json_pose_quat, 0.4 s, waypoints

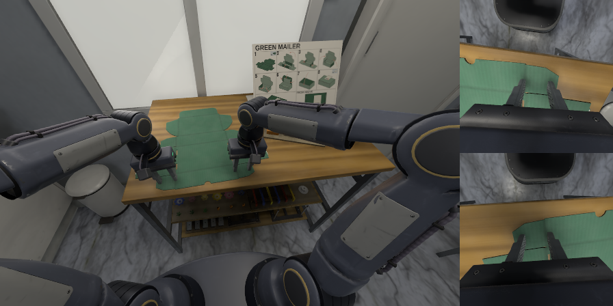R 398 -103 18, 0 9 -100, -4 99 9, 40. L 387 152 17, 0 -10 -100, -4 99 -10, 40. Base. Camera 49 -11 486, 67 -9 -74, -14 -99 0
{"right": {"position": [0.398, -0.103, 0.018], "rotation": [0.003, -0.021, 0.999, 0.047], "gripper": 0.040}, "left": {"position": [0.387, 0.152, 0.017], "rotation": [0.000, -0.019, 0.999, -0.049], "gripper": 0.040}, "base": [0.000, 0.000, 0.000]}

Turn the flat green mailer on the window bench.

{"right": {"position": [0.388, -0.101, 0.014], "rotation": [-0.001, -0.004, 0.999, 0.052]}, "left": {"position": [0.388, 0.155, 0.013], "rotation": [-0.001, -0.003, 0.999, -0.052], "gripper": 0.041}}
